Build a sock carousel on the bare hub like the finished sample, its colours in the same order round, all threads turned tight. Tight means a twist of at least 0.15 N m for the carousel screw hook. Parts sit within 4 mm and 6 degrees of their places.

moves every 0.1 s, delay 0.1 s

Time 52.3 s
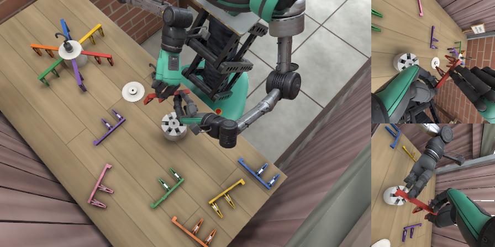C570 R478695349450586492524505403012t515535625i523565627m504558625r490540566l479539560e445677439 L493705350470502595560423521003t515458624i521438627m504441626r490460566l479461560e581715364

Lt495498498
Lm500505499
Rm501500501 Lt495496497m500507499
Ri500501500m500500501 Lt495492496m500507499
Rt500494499i502501499m502506500 Lt495488495
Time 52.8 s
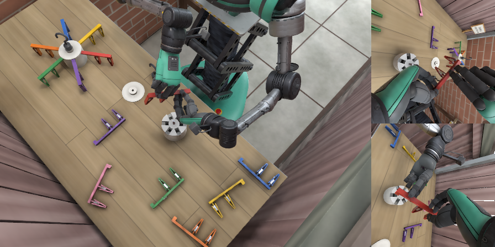C570 R478695349450586492524505403011t515535625i522564626m504558625r490540566l479539560e445677439 L493705350470502595560423521004t515461624i521441626m504444626r490460566l479461560e581715364

Ri502501499m502508499 Lt496484493m501503498
R500500501i502501499m502509499
Rt500497500m502505500
Rm500501500
R501498500m500499501
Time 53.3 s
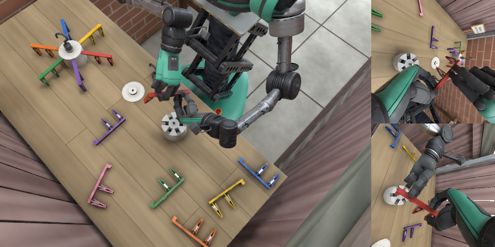C570 R478695350450586492524505403022t515529624i524565625m507567625r490540566l479539560e445677439 L493705350470502595560423521003t515459623i521440626m505443626r490460566l479461560e581715364

Ri500501501m499498501
R501498500
hold
Ri499499500
hold
Rt501507500i497495500m498493500
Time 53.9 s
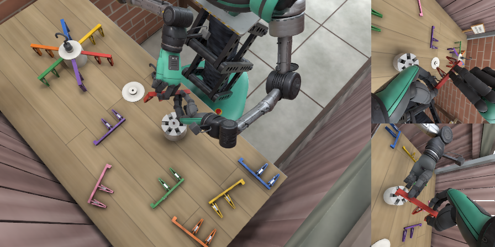C570 R478694350450586492524505403022t515528624i524566626m506565626r490540566l479539560e445677439 L493705350470502595561423521003t514459623i521440626m505443626r490460566l479461560e581715364

Ri498495500m498494500
Ri498495500
Ri499496499m499498500
Ri500497500
Ri500498500
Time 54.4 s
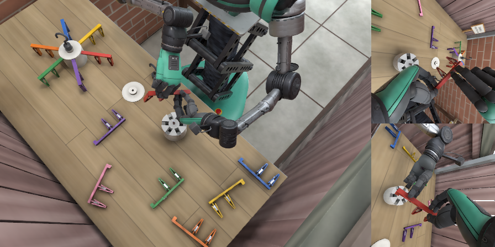C570 R478694350450586492524505403009t516535624i521560625m504559625r490540566l479539560e445677439 L493705350470502595561423521003t514459623i521440626m505443626r490460566l479461560e581715364

Ri500498500
Ri500497500
Ri499496499m500501501
hold
hold
Ri500500499 Lt498498500i500506499m499500500
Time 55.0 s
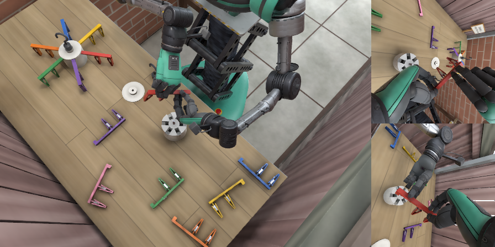C570 R478694349450586492524505403008t516535624i520557625m503558626r490540566l479539560e445677439 L493705350470502595561423521003t514459623i521440626m505443626r490460566l479461560e581715364

Ri501502499 Lt500501500i500501500m500501500
Ri502503499 Li500499500m500499500
Ri501502500m500499500 Lt500501499i500498499m500498500
Ri500500501 Lt499501500i500498500m500497500
Lt499502500i499497500m500497500
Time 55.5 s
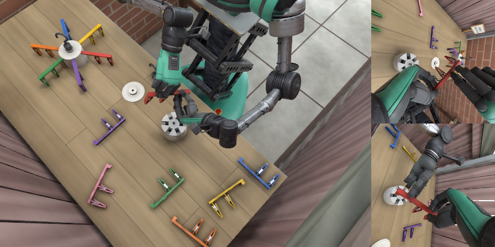C570 R478695350450586492524505403009t516535624i522559625m503558626r490540566l479539560e445677439 L493705350470502595561423521007t515462623i521438626m504442626r490460566l479461560e581715364

Lt499510501i500492500m501491500
Lt500519500i502487498m501487499
Lt500518501i503486498m501487500
Li503489498m501492500
Lt500503500i503494498
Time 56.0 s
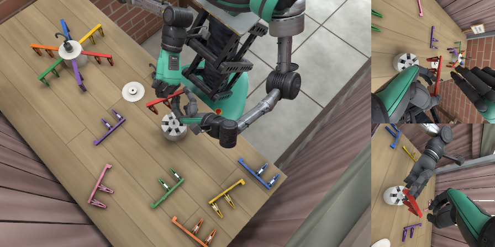C570 R478695350450586492524505403008t516535624i521558625m503558626r490540566l479539560e445677439 L493705350470502595561423521040t515480624i523423625m505427625r490460566l479461560e581715364

Li502498499
L503499490i500504501
L509499472i499506502e505484484
R499504504499506497500 L518501458496501500500e510475477
R497512510496517492500e497510506 L527504454489502499500e516469476
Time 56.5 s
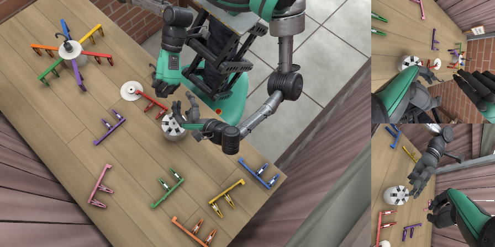C570 R478695350450586492523505403008t516535624i521558625m503558626r490540566l479539560e445677439 L495705343470503596561423521041t515481624i524424625m506426626r490460566l479461560e582713361

R495518515493525488500 L534508460481503498500e520472482
R494519517492528487500 L539512467474505497500
R494519518492529487500 L541514472470506497500
R494520518493529487500 L542515474469506496500
R495520517493529487500 L542516474469506496500
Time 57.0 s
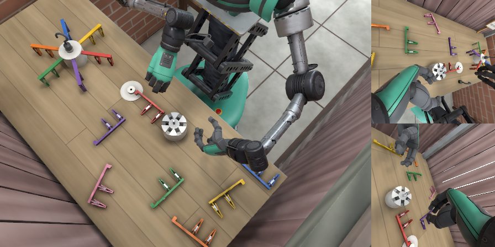C570 R476704358468595499478492403008t516535624i521558625m503558626r490540566l479539560e444686443 L514712324479541588561435545041t515481624i524425625m506425626r490460566l479461560e592700353

R495520517492529487500 L541516474469507496500
R494520518492529487500e500516512 L541516474469507496500
R494520519492528486500e493504512 L541516475469507496500
R494520519493528486500e488496511 L541517476469507497500
R494521519493529486500e492501511 L540518477469507497500
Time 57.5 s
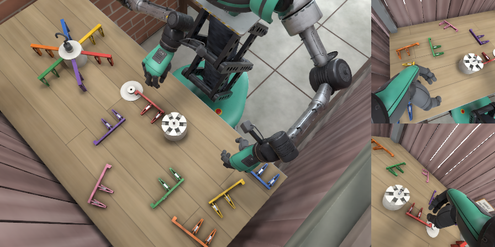C570 R475715367491599495431490428008t516535624i521558625m503558626r490540566l479539560e444695450 L536722309491583554564463567041t515481624i524425625m506425626r490460566l479461560e610693358

R495525514494524489500e499511512 L541519476469506497500
R497533508496515493500e503517512 L541519476470506496500
R498530503499507497500 L537524480474505496500
R499517501 L527531485481504497500
L516528491489502499500
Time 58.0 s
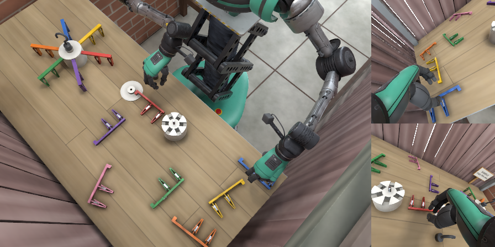C570 R473729372502599489412496453008t516535624i521558625m503558626r490540566l479539560e443700456 L557734295499600507570496571041t515481624i524425625m506425626r490460566l479461560e621700374

L506516496495501499500
L501505500
hold
hold
hold
hold
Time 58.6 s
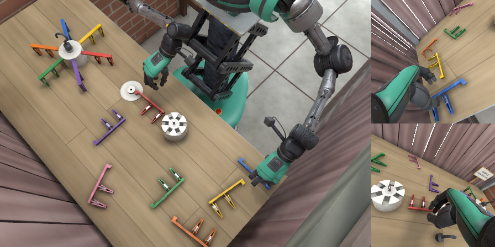C570 R473729372502599489412496453008t516535624i521558625m503558626r490540566l479539560e443700456 L560740293500600500572500570041t515481624i524425625m506425626r490460566l479461560e621704379

R500499499 L499499500
hold
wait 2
R481490512500494500500 L482486513
R460480523501488501500 L465472526500499501500
R448475531502486502500e465480551 L455465534
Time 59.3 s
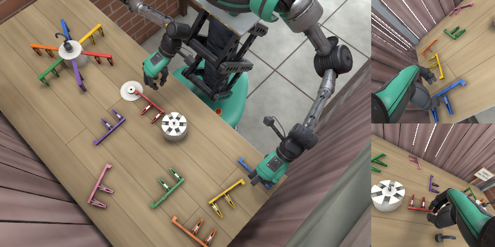C570 R471728373502599489413496450008t516535624i521558625m503558626r490540566l479539560e441700458 L557738295500600500571500570041t515481624i524425625m506425626r490460566l479461560e621704379

R448476531503486502500e470477552 L453469536500499500500
R450475529503485502500e475476553 L452477536500499500500
R451476528503485501500e481477554 L452485536500498500500
R451476528502486501500e487476553 L451492537
R451476529502486502500 L450494538501499500500
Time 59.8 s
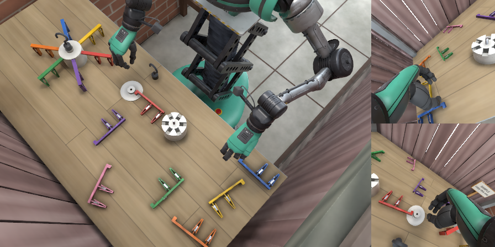C570 R445715389502600494429497429008t516535624i521558625m503558626r490540566l479539560e426689485 L533725313500600499570500572041t515481624i524425625m506425626r490460566l479461560e619701373

R450476529502485502500 L449496539501499501500e474501475
R450476529503485502500 L449496538500499501500e464511478
R450476529503486501500 L449497538500499501500
R454477527502487501500 L449496538500499501500
R471485517501491501500 L449498539501499501500
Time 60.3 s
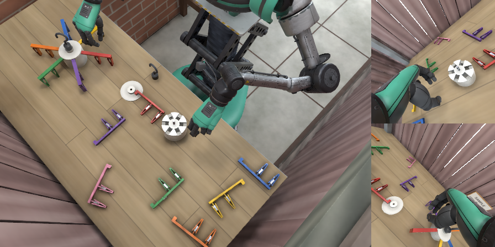C570 R419703404501600499450499413008t516535624i521558625m503558626r490540566l479539560e425677508 L507722333500600500568500573041t515481624i524425625m506425626r490460566l479461560e603703361

R489494506 L448499539501499500500
L449506538500499500500
L451513537500499500500
L453521536500499501500
L456527534500499501500
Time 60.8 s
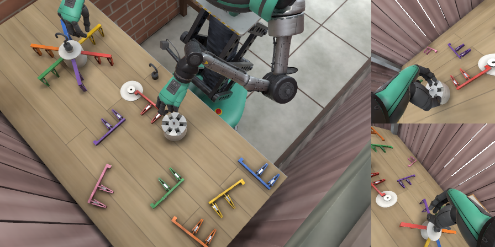C570 R411699408500600500457500410008t516535624i521558625m503558626r490540566l479539560e425674512 L481724353500600500566500575041t515481624i524425625m506425626r490460566l479461560e573713361

L467534526
L479535516
L491525507
R501499500
hold
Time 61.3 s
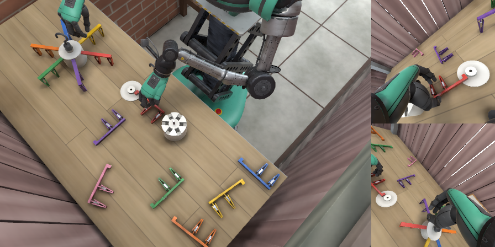C570 R411700408500600500457500410008t516535624i521558625m503558626r490540566l479539560e425674512 L465739365500600500566500575041t515481624i524425625m506425626r490460566l479461560e562719368

hold
hold
L500500500
L495504504t500495500i500505500m500505500
L486512511500499500500t500491500
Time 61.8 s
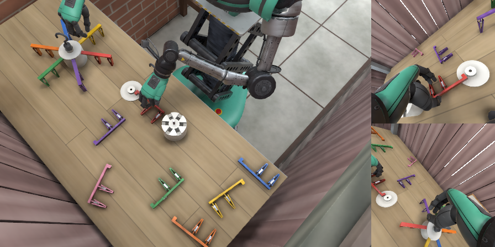C570 R411699408500600500457500410008t516535624i521558625m503558626r490540566l479539560e425674512 L465739365500600500566500575041t515481624i524425625m506426626r490460566l479461560e562719368

L479518517t500496500i500505500m500505500
L476520519t500497500i500505500m500506500
L481519515t500497500i500505500
L491518508t501494499i500503499m500503499r500500499l500500499e495501505
L498515502t500500501i500502500m500501500r499500500l501500500
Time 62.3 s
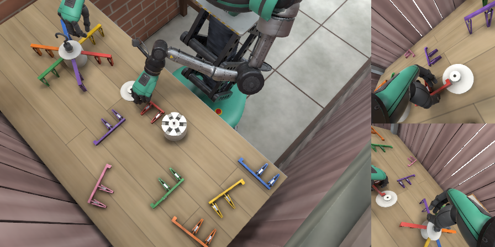C570 R411699408500600500457500410008t516535624i521558625m503558626r490540566l479539560e425674512 L456749373500600500565500576024t515474624i524434625m506434626r490460566l479461560e554721374

L501511500t500498500i500502500m500502500r499500500
L501507500t501491498i499506499m500506498r500500498l500500498
Lt500499500i500499500m501500500r501500500l500501500
Li500498500l500500501
Lm500496501r500500501l500500501
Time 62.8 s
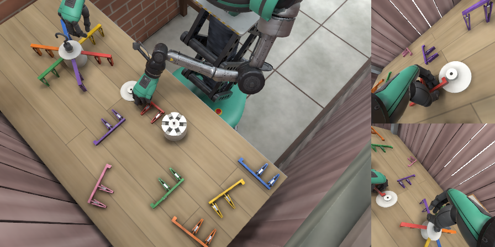C570 R411699408500600500457500410008t516535624i521558625m503558626r490540566l479539560e425674512 L456753373500600500565500576016t516468624i523437625m506437625r490460565l479461559e555721374

hold
hold
hold
L501500500
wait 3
Lt501486499i498505500m498506501
hold
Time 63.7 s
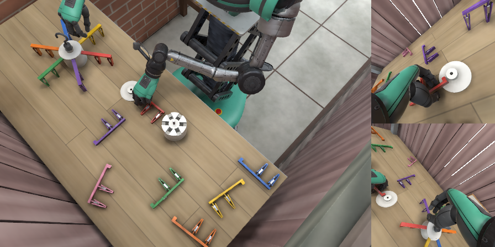C570 R411699408500600500457500410008t516535624i521558625m503558626r490540566l479539560e425674512 L456753373499600500565500576021t515471624i523435625m506435625r490460566l478461560e555721374

Li498505500m498507500
Lt501495499i499506500m500504499
Lt501494498m500506498
Lt501491497i499506499m500508497
Lt501488496i499506499m500509497
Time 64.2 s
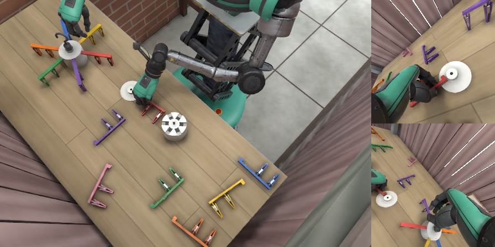C570 R411699408500600500457500410008t516535624i521558625m503558626r490540566l479539560e425674512 L456753373499600500565500576004t516460624i521441626m504442626r490460566l478461560e555721374

Lt501486495i499507499m501509497
Lt501483493i500508498m501509496
Lt500481493i500510497
L500500500
hold
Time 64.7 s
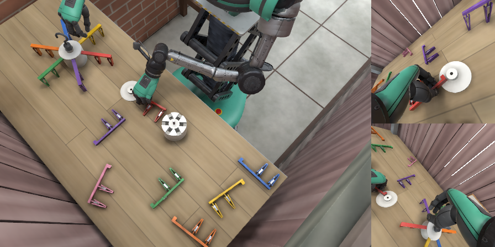C570 R411699408500600500457500410008t516535624i521558625m503558626r490540566l479539560e425674512 L456753373499600500565500576002t516460624i521441627m504444626r490460566l478461560e555721374

Rt499497500i502503500m502503499 L500498500
Rt499491500i502509500m502510499 L500485500t497496498m500499499
Rt499489500i502512500m503512499 L500469498501498501500t497493497
Ri501509500 L502455492503495504500t498491495m501499498
R502500497499502499500t500495500m501505500 L504450484505491507500t500486493m501503497
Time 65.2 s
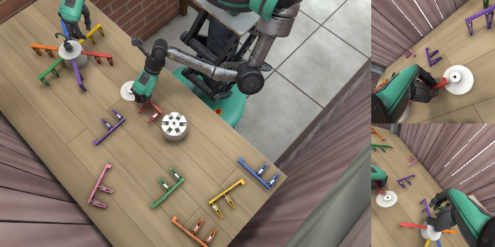C570 R411699408500600500457500410026t515526624i523568625m506567625r490540566l479539560e425674512 L456745372498600501564500577004t513461624i521444626m504440626r490460566l478461560e554721374

R513501481497511493500 L506446475508486511500t503483492m501506496e498494491
R526503463494521486500 L507447470510482514500t504480492m500509497e499494492
R532503452492526483500 L508453465511479516500
R533503451492527483500 L508461462512478517500
R534504452492527482500 L509468463512477518500
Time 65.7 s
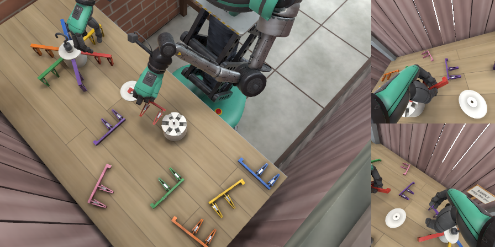C570 R422700392517598489433503426032t515523624i524570625m507570625r490540566l479539560e424679500 L458718358473595513538498592003t514458623i521441627m504439626r490460566l478461560e553718370

R534504453492528482500 L509472463512477518500
R535504453492528482500e509513451 L509475464512477518500
R535504453492527483500 L508476463512477518500
R534504453492527483500 L508476464512477518500
R535504453492528482500 L509478464512477518500e498498498
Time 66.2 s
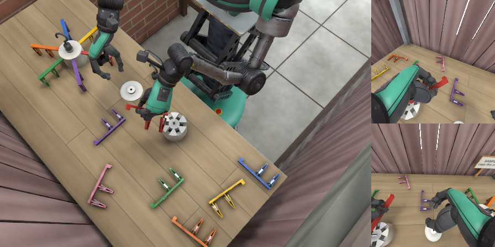C570 R440702367534586462409521465032t515523624i524570625m507571625r490540566l479539560e427686474 L461704339438577515501482598002t514458623i521441627m504439626r490460566l478461560e553720373

R535504453492528482500 L508484465511477518500e504498495
R535505453492527483500 L508493464511476518500e505501499
R534512453493523486500 L508506465512476518500e509504503
R530518456494518489500 L507514467511478517500e509507507
R518513472497510494500 L504511479507486511500e505506506
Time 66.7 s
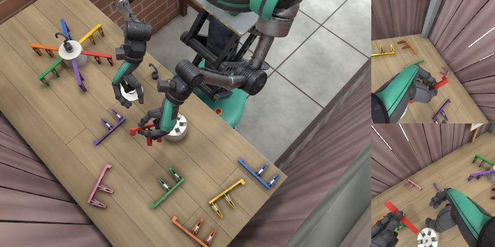C570 R458706341533570437410545503032t515523624i524570625m507571625r490540566l479539560e442692450 L464699319414551498472457586002t514458623i521441627m504439626r490460566l478461560e554720373

R507505490
R499500500 L500499501
R498500502499500500500
R499500501
R501500500
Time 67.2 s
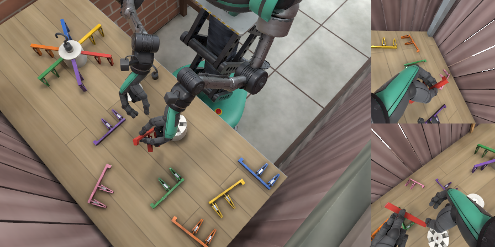C570 R461708336531567433412548507032t515523624i524570625m507571625r490540566l479539560e447693444 L465701316411546493468451581002t514458623i521441627m504439626r490460566l478461560e555721374

R507503496498503503500
R512505492495506506500
R515506491494508508500
R516506491494509509500
R516507490494509509500e514499489
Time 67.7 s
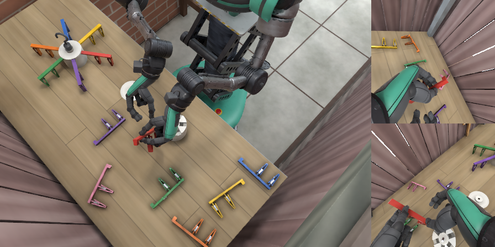C570 R465710333520565427409540512032t515523624i524570625m507571625r490540566l479539560e450694442 L465701316411546493468451581002t514458623i521441627m504439626r490460566l478461560e555721374

R516508490494508508500e511494488
R511507489496505505500e506490489
R506508489e503488490
R502506490e501489493
R501505494e501492495
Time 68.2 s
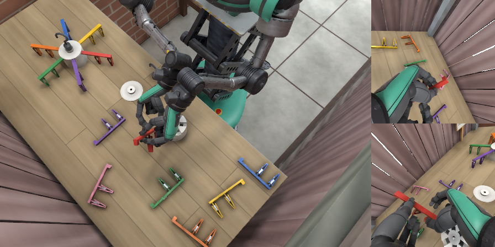C570 R470714327506561421407532518032t515523624i524570625m507571625r490540566l479539560e455691436 L465701316411546493468451581002t514458623i521441627m504439626r490460566l478461560e555722374

R501503497e500496498
hold
hold
hold
R500500499
R501501498e500495498
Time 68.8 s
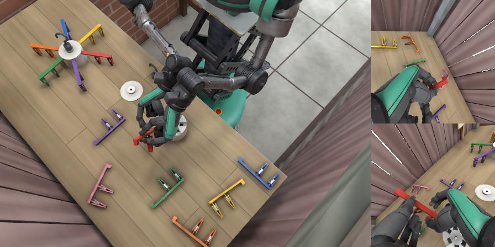C570 R471715326506561421407532518032t515523624i524570625m507571625r490540566l479539560e455689435 L465701316411546493468451581002t514458623i521441627m504439626r490460566l478461560e555721374

R501501498e499494498
hold
hold
hold
Rt501508500i497494500m497493500
Rt501512500i498495500m497494501
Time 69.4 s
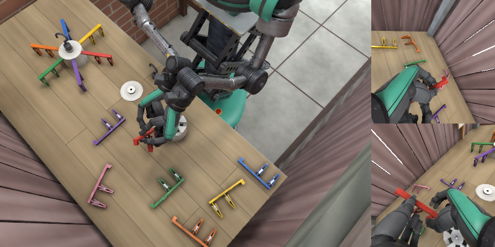C570 R471716325506561421407532518032t515523624i524570625m506570625r490540566l479539560e455687434 L465701316411546493468451581002t514458623i521441627m504439626r490460566l478461560e556721374

Ri498495500m498494501
Ri500494500m500493500
Ri500494500
Ri500494500m500495499
Rt500502500m500494499
